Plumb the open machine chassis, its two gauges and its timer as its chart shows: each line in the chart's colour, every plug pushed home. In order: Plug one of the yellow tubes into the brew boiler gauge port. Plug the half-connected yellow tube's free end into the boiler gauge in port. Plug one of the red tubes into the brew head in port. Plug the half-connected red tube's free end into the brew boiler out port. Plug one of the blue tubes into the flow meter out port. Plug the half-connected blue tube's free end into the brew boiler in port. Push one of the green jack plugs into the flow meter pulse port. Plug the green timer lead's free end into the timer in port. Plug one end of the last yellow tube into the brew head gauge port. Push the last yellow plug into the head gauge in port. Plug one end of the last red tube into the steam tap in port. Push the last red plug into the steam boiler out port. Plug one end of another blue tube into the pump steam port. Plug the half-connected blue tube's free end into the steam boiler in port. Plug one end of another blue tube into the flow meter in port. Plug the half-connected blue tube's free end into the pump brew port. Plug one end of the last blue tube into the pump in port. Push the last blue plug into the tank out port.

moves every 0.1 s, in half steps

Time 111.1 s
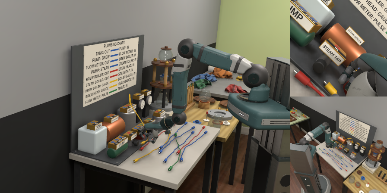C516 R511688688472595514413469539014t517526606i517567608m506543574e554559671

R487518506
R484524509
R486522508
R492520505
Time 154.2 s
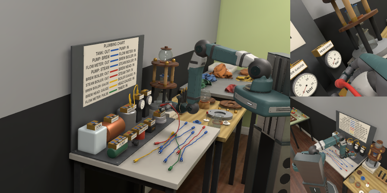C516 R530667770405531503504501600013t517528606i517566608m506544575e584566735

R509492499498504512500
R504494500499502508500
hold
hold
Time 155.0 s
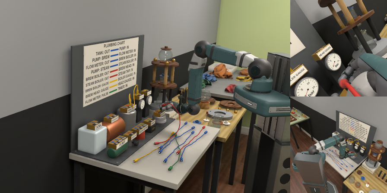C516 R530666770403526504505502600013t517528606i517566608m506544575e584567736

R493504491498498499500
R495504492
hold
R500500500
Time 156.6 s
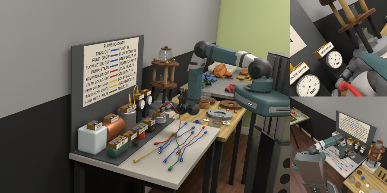C516 R529667769403526503504502600000t518535607i519554608m506544574e583567735

Rt500503500i500495499
Rt500504500i501495499
Rt500504500
Rt500505500i500497499
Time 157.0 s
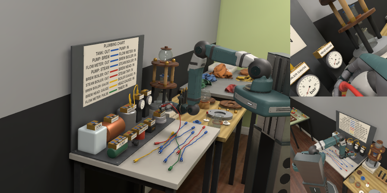C516 R529667769403526503504502600000t517538607i520550608m506544574e583567735

Rt500505499
Rt500506499
hold
Rt501506499
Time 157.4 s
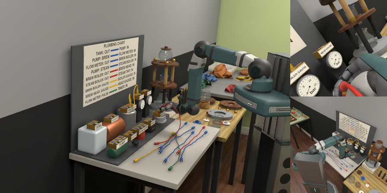C516 R529667769403526503504502600000t517540608i519551609m506544574e583567735

Rt501507499
Rt501504497i501497497
Rt501506495i501494495m500500498
Rt502508494i502491494m500500497
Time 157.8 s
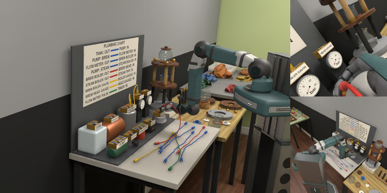C516 R529667769403526503504502600000t517541607i519551608m506544573e583567735

Ri502492495m500500497
Rt501506497i501494497m500500497
Rt501504497i501495497m500500497
Rm500500497
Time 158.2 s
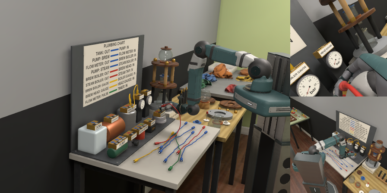C516 R529667769403526503504502600000t517541607i519551608m507544570e583567735

Rm500500497
Rt501506497m500500497
Ri501494497
R498504499t502511494i502490494
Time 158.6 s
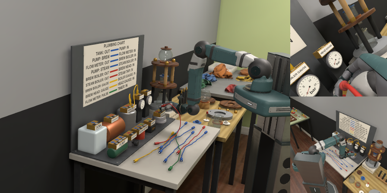C516 R529667769403526503504502600000t517541607i519551608m507544566e583567735

R493508502t503517490i503485490m500500499
R490510503t504522484i505480484m500500498
R490510503500500500500m500501498
R493510502m500501498
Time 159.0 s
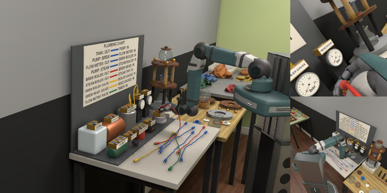C516 R527669769403526502503503600000t517542607i519550608m507545564e583569735

R493510502
R495506502t505522484m500500499
R499502502500500500500m500500499
hold
R500500500i505480483
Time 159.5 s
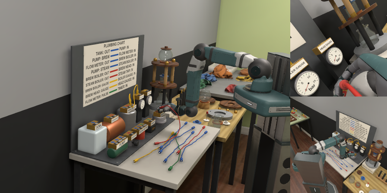C516 R527670769403526502503503600000t517542607i519551608m507545563e583571735

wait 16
Rt504518486i504484486m500500501
Rt502506494i501497494m500498504
Rt501491499i499511499m500500506
Rt500486501i498515500m499499509
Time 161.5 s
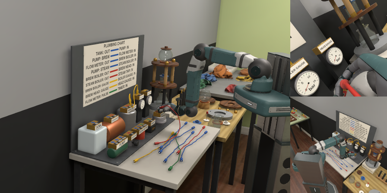C516 R527670769403526502503503600000t517541605i519553606m507544567e583571735

hold
Rt500492501m500500505
Rm500500502
hold
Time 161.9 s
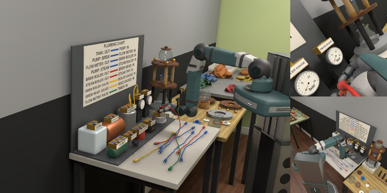C516 R527670769403526502503503600012t517528607i517566608m506544574e583571735

hold
hold
R506494500
R515486501500502500500
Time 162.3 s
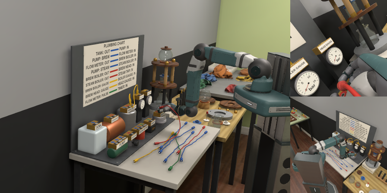C516 R527670769403526502503502600012t517528607i517566608m506543574e583570735

R518482503
R516482502500502500500
R513488501
R506494500
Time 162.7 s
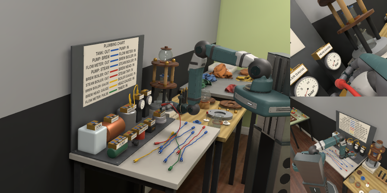C516 R530666770404526504505502600012t517528607i517566608m506543574e584567736

hold
hold
hold
hold
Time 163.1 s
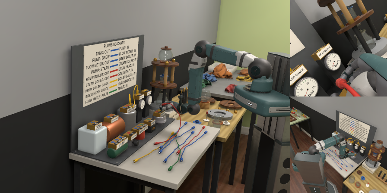C516 R530666770404526504505502600012t517528607i517566608m506543574e584567736

hold
hold
hold
hold
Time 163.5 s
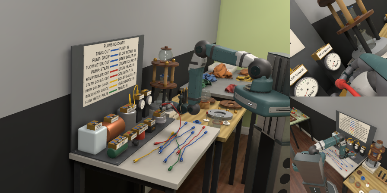C516 R530666770404526504505502600012t517528607i517566608m506543574e584567736

hold
hold
hold
R508498507502502501500
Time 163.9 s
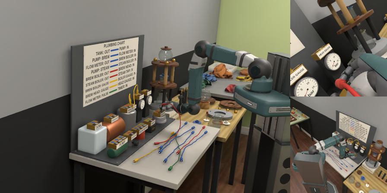C516 R530666770404526504505502600012t517528607i517566608m506543574e584567736

R518496515502504501500
R524496520500506500500
R527496523500508500500
R530498522500508500500
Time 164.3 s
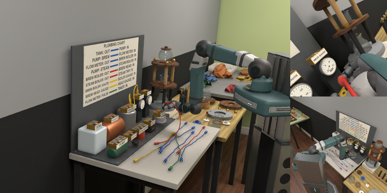C516 R535665773404526508509502600012t517528607i517566608m506543574e586566738

R533498519500508500500
R539500517500508500500
R541502516500508500500
R542504514500508500500
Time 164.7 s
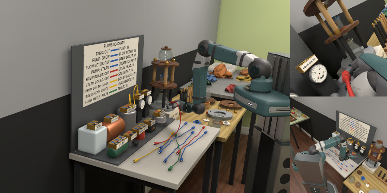C516 R542665777404526513514502599012t517528607i517566608m506543574e590566741

R541506509500508500500
R538508506500506500500
R535510503500506500500
R535512498500506500500
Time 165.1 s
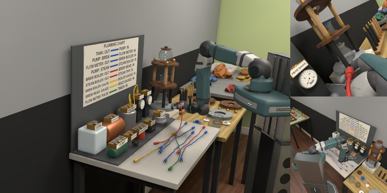C516 R550667779405526518519502598012t517528607i517566608m506543574e592568744

R536514496500506500500
R534514496
R532514495500504500500
R527512495500504500500
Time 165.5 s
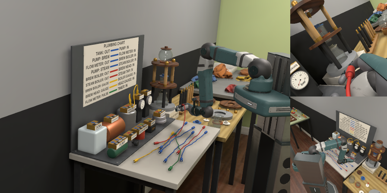C516 R557670778406526521523502597012t517528607i517566608m506543574e594571747

R523510496500504500500
R513504499
hold
R500500500
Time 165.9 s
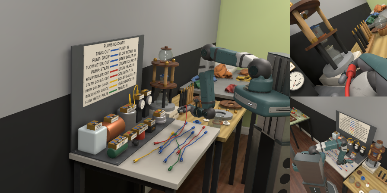C516 R560671778406526523524502597012t517528607i517566608m506543574e595572748

hold
R500500500
hold
hold
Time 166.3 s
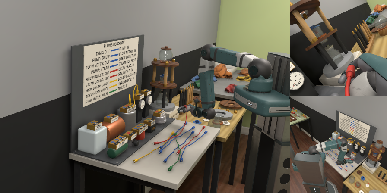C516 R560671778406526523524502597012t517528607i517566608m506543574e595572748

hold
hold
hold
R502504501500500496500
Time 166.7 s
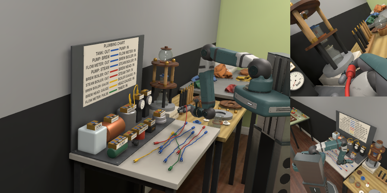C516 R560671778406526523524502597012t517528607i517566608m506543574e595572748

R505508504500500489500
R509514505499498480500
R512520509498498476500
R512522509498498471500
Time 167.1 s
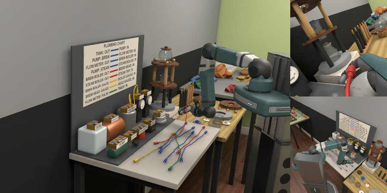C516 R562674779410537522524500597012t517528607i517566608m506543574e597570748

R514522509499496470500
R513518511500494466500
R511514515501492464500
R511512515502490462500
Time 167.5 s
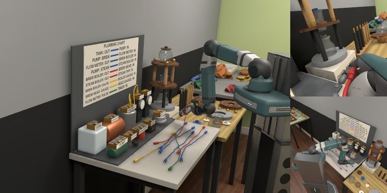C516 R565679781420557518519495598012t517528607i517566608m506543574e599565749

R511508515503488463500
R511506515503486463500
R511506517503484465500
R509504516503484465500
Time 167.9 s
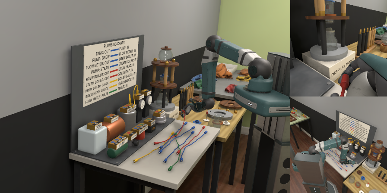C516 R568682784436576513507489599012t517528607i517566608m506543574e602559749

R509504516503482465500
R509502516502482467500
R510502514502480467500
R508502514504478467500
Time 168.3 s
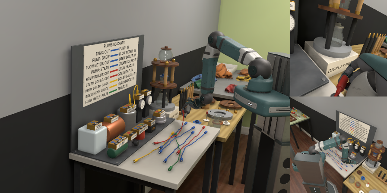C516 R570683787455589507491488599012t517528607i517566608m506543574e604553749

R508500514503478469500
R508500514503478471500
R508498512503476471500
R506498511504476472500
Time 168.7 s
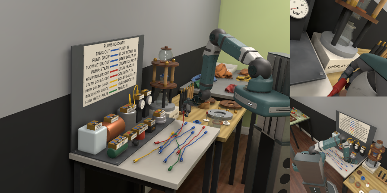C516 R573683789474597503472489595012t517528607i517566608m506543574e606550748

R507498509503476475500
R505500508502480479500
R504500506502484484500
R503500503500488489500
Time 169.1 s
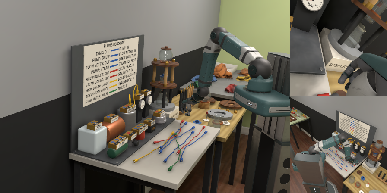C516 R574683791489599502457493590012t517528607i517566608m506543574e607548748

R503498503501492492500
hold
hold
hold
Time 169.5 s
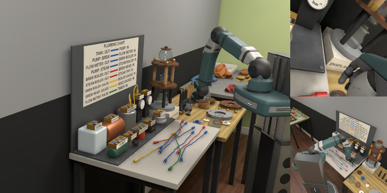C516 R575683791493600502454495588012t517528607i517566608m506543574e607547748

R498498499501496496500t500499500i500501500
R496496499505488493500
R494494498509478486500
R495492496512470481500
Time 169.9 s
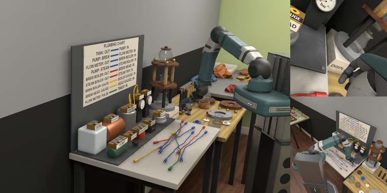C516 R574682791499600506444494582014t517527607i517567608m506543574e606546747

R495492496516462476500
R493494495518458475500
R493496497519456473500
R493500495519456473500
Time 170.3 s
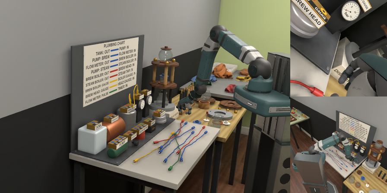C516 R574681791514597521421498562014t517527607i517567608m506543574e605545745

R493504495519456473500
R494510493519458473500
R493518495517462477500
R495524496514468480500
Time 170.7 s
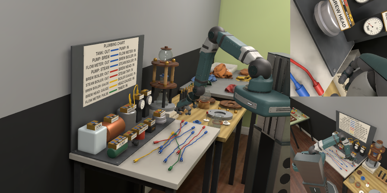C516 R573684791522590539407507537014t517527607i517567608m506543574e603547745

R497532497510476485500
R499536497508484490500
R499532497504490495500
R498524499
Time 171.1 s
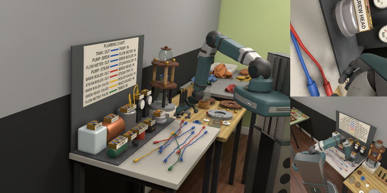C516 R573690791524586545405512527014t517527607i517567608m506543574e600553746

R500514500500500500500
hold
hold
hold
R499504497503498499500
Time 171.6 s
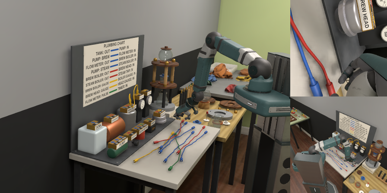C516 R573691791524586545405512527014t517527607i517567608m506543574e600555747

R499510497504494500500
R500516500504494500500
R500520500504496500500
R500520500
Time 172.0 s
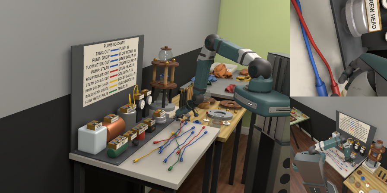C516 R573695791523584549404512525014t517527607i517567608m506543574e599558747

R500516500
R500508500
hold
hold
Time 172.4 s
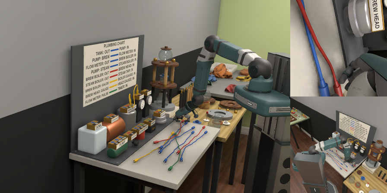C516 R572696791523584549404511525013t517527607i517567607m506543574e599560747

Rt500500499
Rt500505500i500496501
hold
Rt501504500
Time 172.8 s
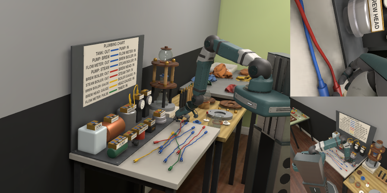C516 R572696791522584549404511525009t517531607i518565608m506543574e599560747

Ri501495500
Rt501502500i501495500
Rt500498500i501495500
Rt499496500i500495500
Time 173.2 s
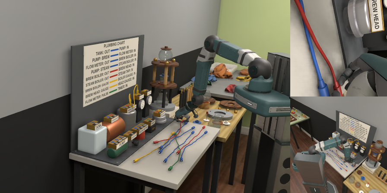C516 R572696791522584549404511525006t518531606i518560607m506543574e599560747

Ri500495500
Rt500498500i501496500
Ri500496500
Ri500496501
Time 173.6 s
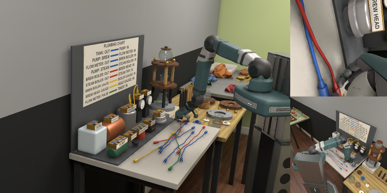C516 R572696791523584549404511525007t517528606i519556607m506543574e599560747

Ri500496501
Rt500502499i500500499
Rt500505498i500498498m500500498
Rt501507498i501496497m500500497
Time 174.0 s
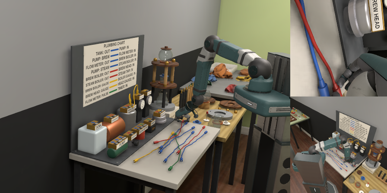C516 R572696791523584549404511525005t517530606i519556607m506543573e599560747

Rt501505498i501496498m500500497
Rt500504498m500500497
Rm500500497
Rm500500497
hold
Rm500500497
